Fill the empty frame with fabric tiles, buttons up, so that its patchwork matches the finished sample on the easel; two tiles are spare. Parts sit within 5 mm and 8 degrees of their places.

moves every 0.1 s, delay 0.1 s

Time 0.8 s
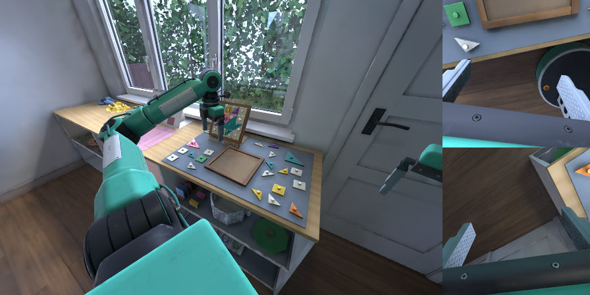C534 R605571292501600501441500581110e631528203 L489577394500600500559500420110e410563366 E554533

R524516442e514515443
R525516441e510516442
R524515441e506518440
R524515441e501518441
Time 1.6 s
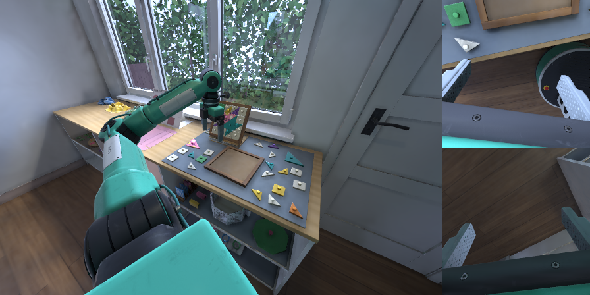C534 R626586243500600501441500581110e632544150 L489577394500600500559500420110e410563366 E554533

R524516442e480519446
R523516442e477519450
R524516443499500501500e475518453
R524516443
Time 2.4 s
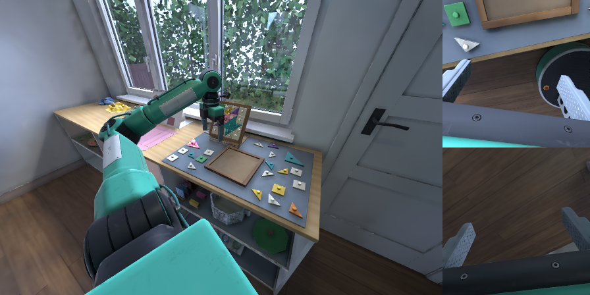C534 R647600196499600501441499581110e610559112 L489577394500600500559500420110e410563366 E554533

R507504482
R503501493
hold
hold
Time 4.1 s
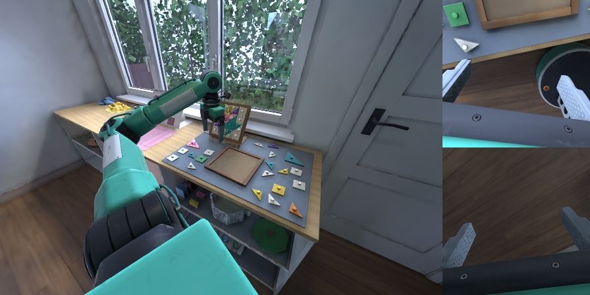C534 R648601191500600500441500581110e607560109 L490578394500600500559500420110e410562366 E554533

L503506498500499500500
Re501501501 L504507497e502502501
L505508496
L506509496500500499500e502504502
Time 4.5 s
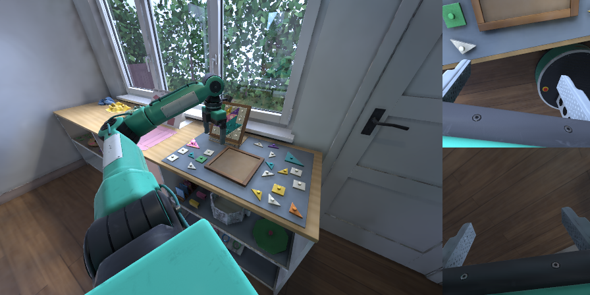C534 R648601191500600500441500581110e607561109 L491582394500600500560500420110e410563367 E554533

Re501500501 L506511496e502504502
L506511496e502503502
Re501501501 L506510495e502501501
Re501502501 L507511494e503502502
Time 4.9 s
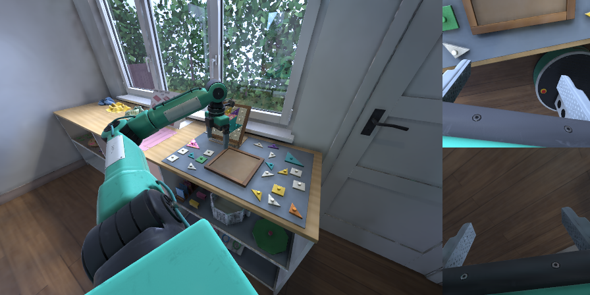C534 R648602191500600500441500581110e607561109 L495587392500600500560500420110e411564367 E554533

Re501503501 L508511494e504502502
L508511494499500500500
R500499500 L508510494
L507511494
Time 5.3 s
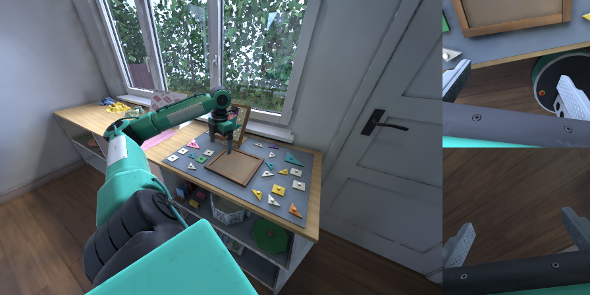C534 R648602191500600500441500581110e608562109 L498592390500600499560499420110e413567369 E554533

L507510494
L507509494
L507508494
L506508494
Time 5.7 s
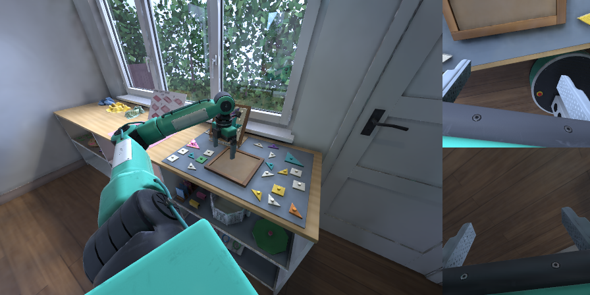C534 R649602191500600500441500581110e608562109 L502597388500600499560499420110e416572370 E554533

R499499499 L505507495501501500500
Re500499501 L504506495e499490502
L504505495
L502503496
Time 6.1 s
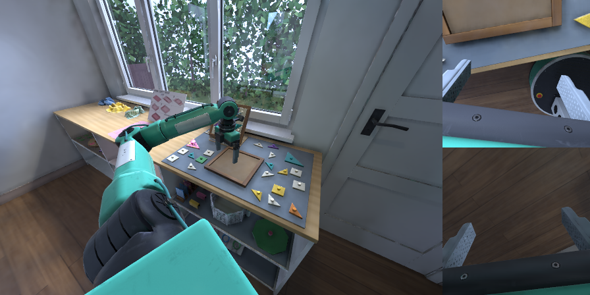C534 R648601191500600500441500581110e607562109 L504600386500600500560500420110e416570370 E554533

L502504497
L502503498
L501502498
L500501498
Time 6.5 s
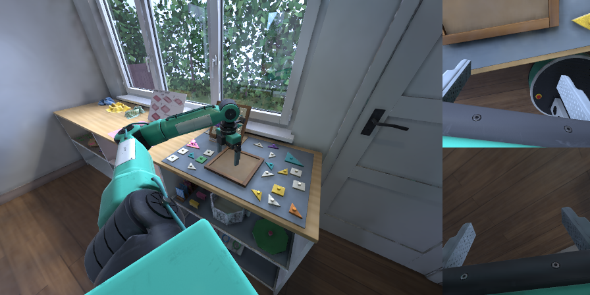C534 R648601191500600500441500581110e607562109 L506601384500600500560500420110e417571370 E554533

Re500498500 Le500490501
Le499491501
Re500497500 Le498482501
Le499488501
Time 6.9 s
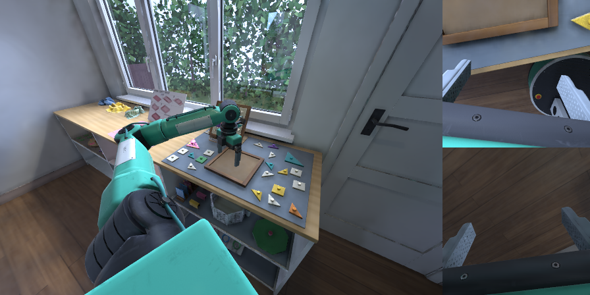C534 R648601191500600500441500581110e607561109 L506601384500600500560500420110e416568370 E554533

Le499493501
hold
hold
R499498499 L499498499
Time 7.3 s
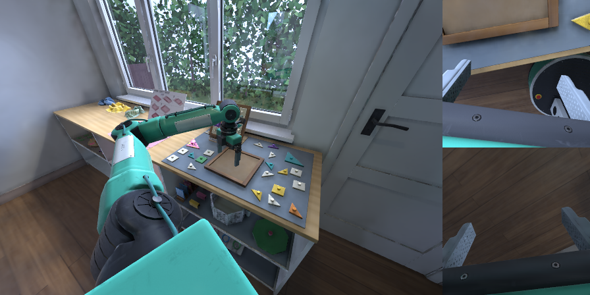C534 R648601191500600500441500581110e607560109 L506602384500600500560500420110e416567370 E554533

R499491500e501492501 L500491499e502494501
R499483500e501483501 L500483499e502485501
R499477499e501478501 L499477500e502480501
R499473499e501478501 L499473500e503480501
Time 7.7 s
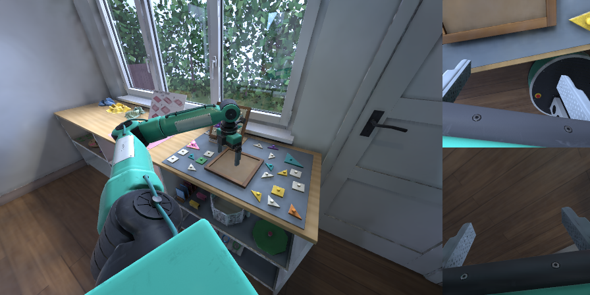C534 R648601191500600500441500581110e607559109 L506601384500600500560500420110e416566370 E554533

R500474499e501478501 L499474499e503480501
R500477500e501478501 L499477499e502479501
R499480500e501479501 L499480499e501480501
R499480500e501480501 L499480500e502481501
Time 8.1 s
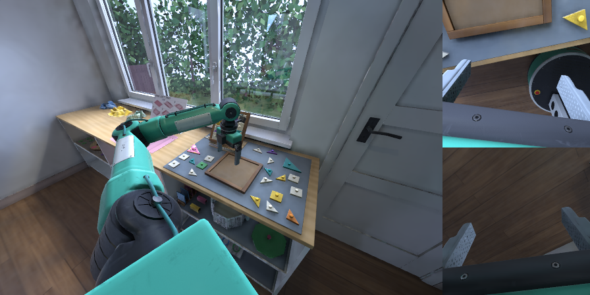C534 R648600191500600500441500581110e607559109 L506600384500600500560500420110e416566370 E554533

R499480499e501481501 L499481499e502482501
R499484499e500482500 L499484499e501482501
R499491499e500485500 L499490499e500485500
Le501493500
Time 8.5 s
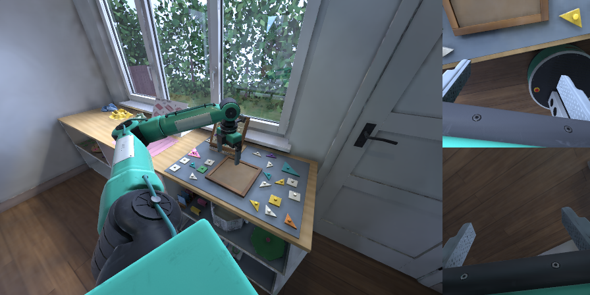C534 R648600191500600500441500581110e607559109 L506601384500600500560500420110e416566370 E554533

hold
hold
R500498500
hold
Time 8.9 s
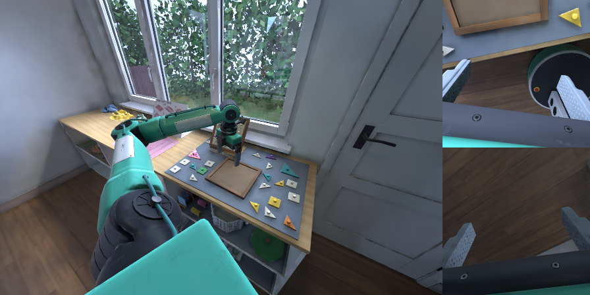C534 R648601191500600500441500581110e607560109 L506602384500600500560500420110e416566370 E554533

B501503502
B505510506
B509520511
B513530517
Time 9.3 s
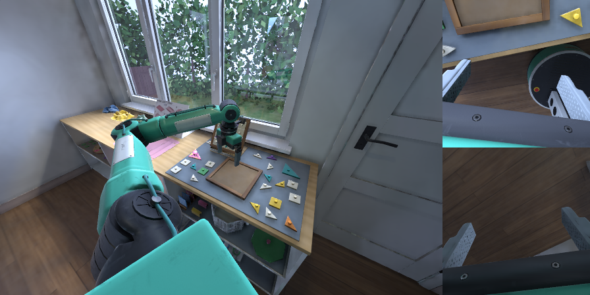C533 R649602192500600501441499581110e607560113 L506601385500600500560500420110e415567373 E554533

B517539522
B520547527
B522553530
B524557533
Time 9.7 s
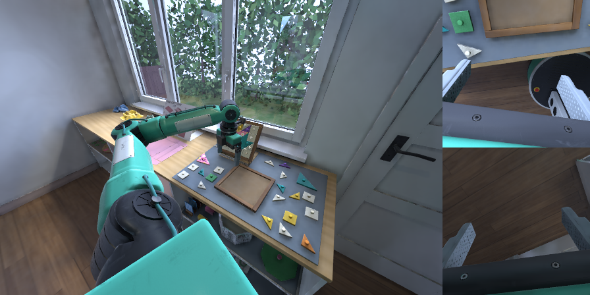C534 R648601191499600500441500581110e608560114 L506601385500600500560500420110e413566373 E554533

B526560534
B526562535
B525561535
B524558533
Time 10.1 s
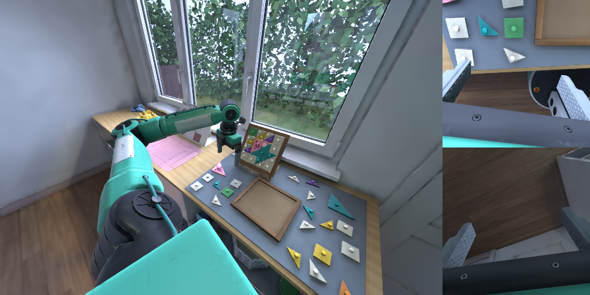C534 R648601191499600500441500581110e608560114 L506602384500600500560500420110e413566372 E554533

B523554531
B520548527
B517540523
B514531518
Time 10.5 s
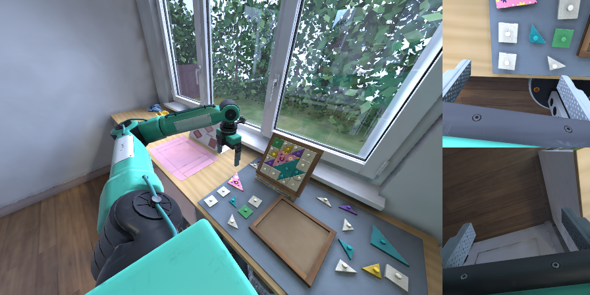C534 R648601191500600500441500581110e608560111 L506602384500600500560499420110e414566370 E554533

B510521513
B505511507
hold
hold
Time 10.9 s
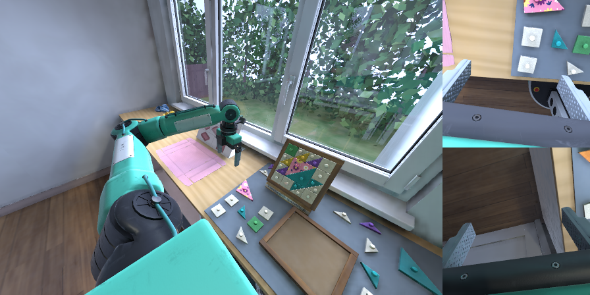C534 R649601190500600500441500581110e607560107 L506602383500600500560499420110e416566369 E554533

hold
hold
hold
hold
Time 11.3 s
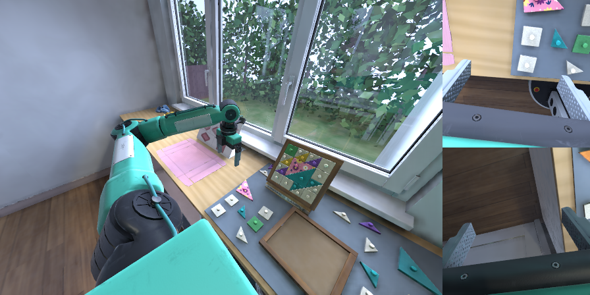C534 R649601191500600500441500581110e607560109 L506601384500600500560500420110e416566370 E554533

hold
hold
E492503
E469511
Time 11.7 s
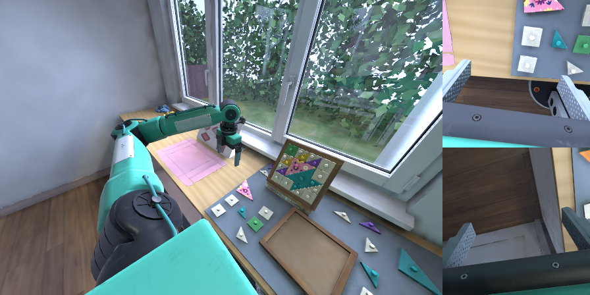C534 R649601191500600500441500581110e607560109 L506601384500600500560500420110e416566370 E554533

E436522
E403533
E382540
E376542
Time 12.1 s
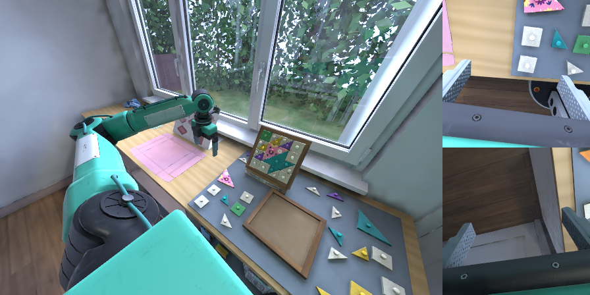C539 R653599236500600500421500561110e637558145 L462600381500600500580500440110e380564342 E537539

E389538
E417528
hold
hold
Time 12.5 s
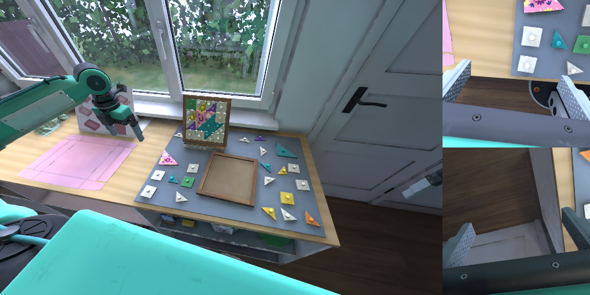C548 R636596305500600500402500520110e661555216 L400597351500600500598500481110e343562280 E511548

hold
hold
hold
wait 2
R494506504500505500460
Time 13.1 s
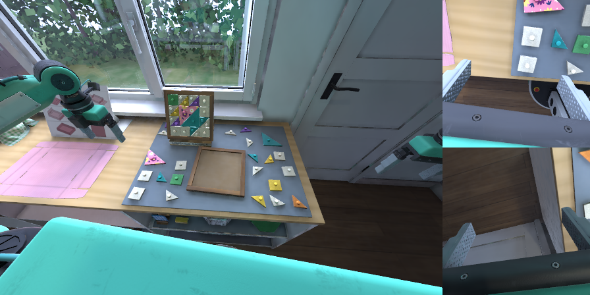C549 R632596311500600500401500515110e661555224 L395596346500600500599500486110e341561273 E509549

R488513509500511500460
R479523516500519500460
R472531522500525500460
R468535526500529499460
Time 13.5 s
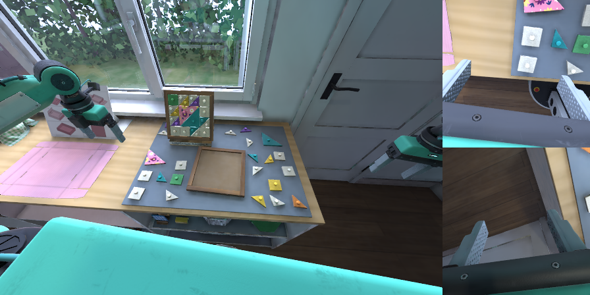C549 R626604317499600499407500536058e661554233 L395596346500600500599500486110e341561273 E509549

R467537527501530499500
R466537527501531500500
R466537527501531500500e490500547
R466537527501531500500
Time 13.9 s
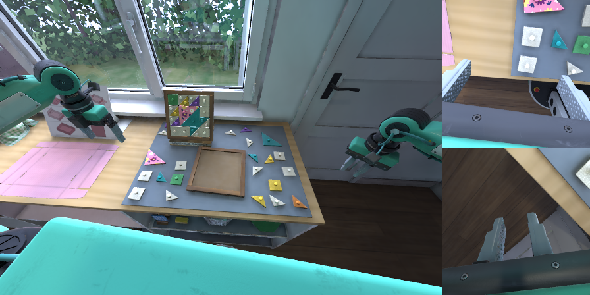C549 R611620329500600499432500573029e658554252 L395596346500600500599500486110e341562273 E509549

R467537527501531500500
R467538527501531500500
R466537527501530499500
R467536527501529499500
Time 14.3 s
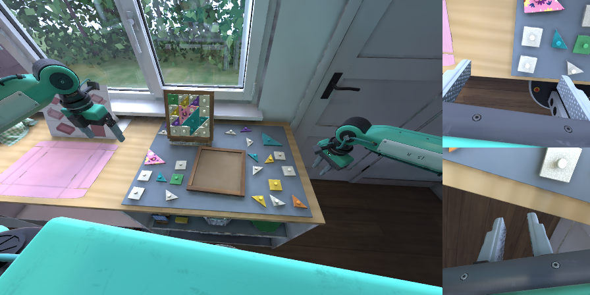C549 R597637341500600499472501596029e651558273 L395596346500600500599500486110e341561273 E509549

R469533525501528500500
R477526519501522500500
R485517513501515500500
R493507506
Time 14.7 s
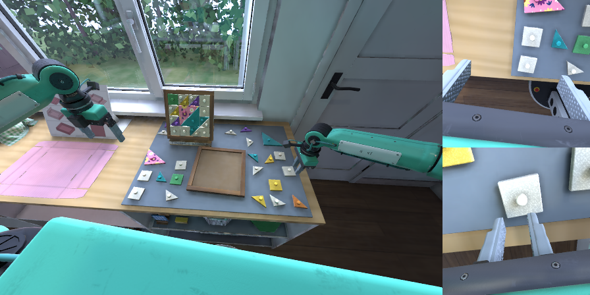C549 R585650350500600499508501600029e643565285 L395596346500600500599500486110e342561272 E509549

R498501501501502500500
hold
hold
hold
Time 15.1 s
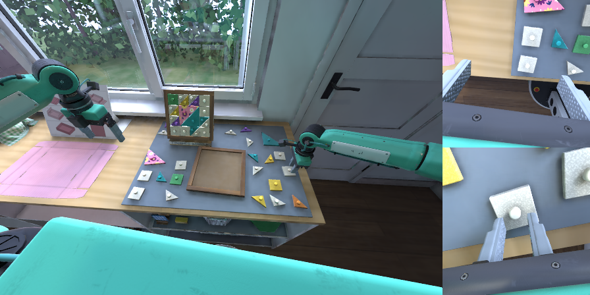C549 R584651351501600500512500599029e642565286 L395596346500600500599500486110e341561272 E509549

hold
hold
R501499500
hold
R501499499
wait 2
R497504499
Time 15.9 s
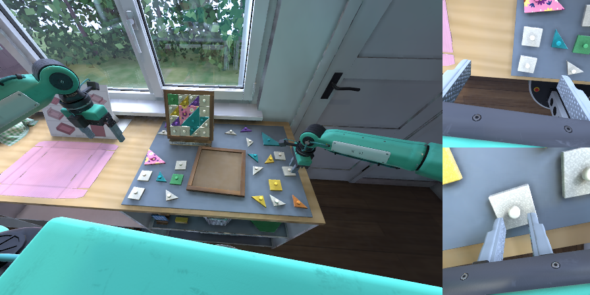C549 R584651351500600500512500599029e642565286 L395596346500600500599500486110e341561272 E509549

R494508499500500501500
R496509499
R499508499
R500506499
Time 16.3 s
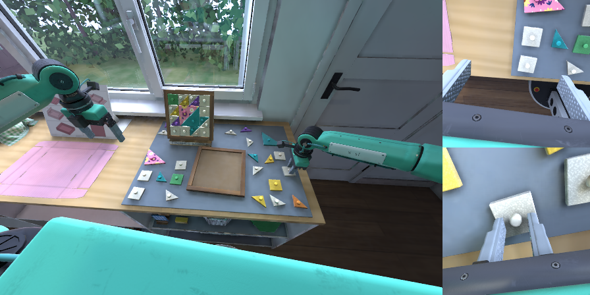C549 R582654351500600500512500599029e641567287 L395596346500600500599500486110e341561272 E509549

R500504499
hold
hold
hold
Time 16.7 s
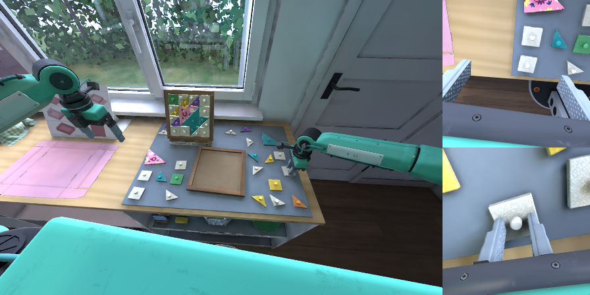C549 R582655352500600500512500599028e641567287 L395596346500600500599500486110e342561273 E509549

R500500499
R500498499500500500480
hold
hold
hold
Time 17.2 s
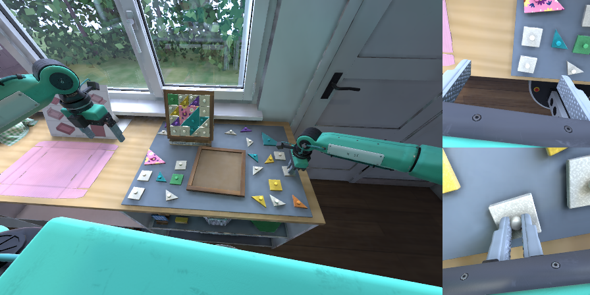C549 R582655351500600500512500599014e641567287 L395596346500600500599500486110e341561272 E509549

hold
hold
R501491499500500500504e499493502
R499482499
R491477497
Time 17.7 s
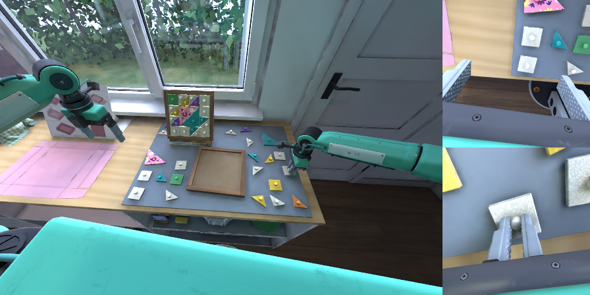C549 R582652351500600500512500599014e641565287 L395596346500600500599500486110e341561272 E509549

R481478493500501500500
R466482490500502500500
R454490486500502500500
R447495484500502500500
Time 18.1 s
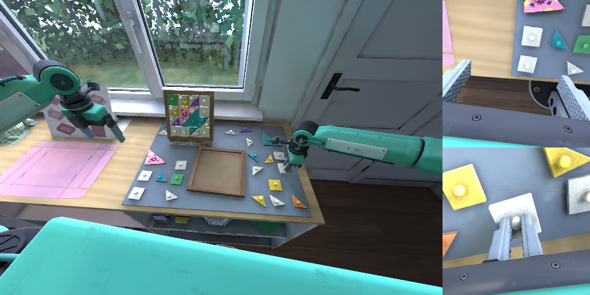C549 R568645348500600500515500599014e638563292 L395596346500600500599500486110e341561272 E509549

R445498483500503500500e474503528
R444499483500503500500e471504529
R444499483500503501500e468504529
R445500483500503501500
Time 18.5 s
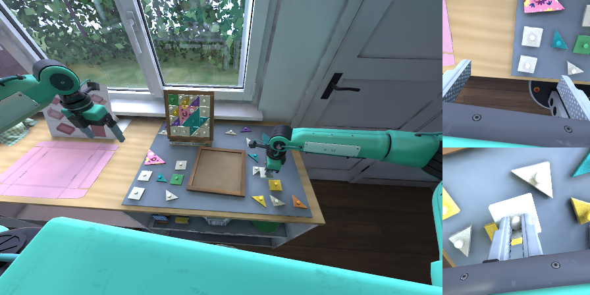C549 R544644340500600500519500598014e626564304 L395596346500600500599500486110e342561272 E509549

R446501483500503500500
R446502483500503500500
R450503485500503501500
R462504488
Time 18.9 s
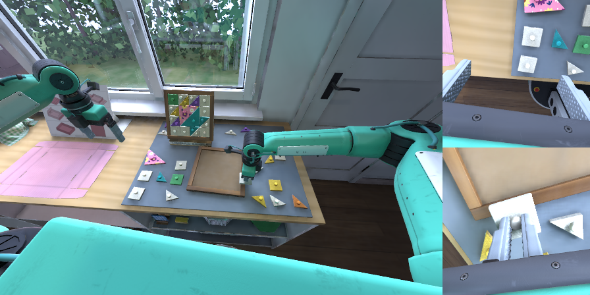C549 R521645333500600500524500597014e609568315 L395596346500600500599500486110e342561272 E509549

R475505491501501501500
R488503495501501500500
hold
hold
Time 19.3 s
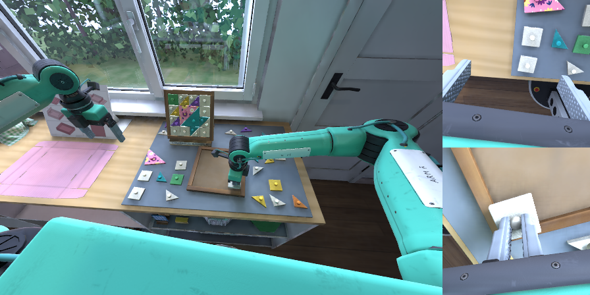C549 R514647331500600501525499597014e603570318 L395596346500600500599500486110e342561272 E509549

hold
R501504499
R502509500500499500500
R502510500
R501508499
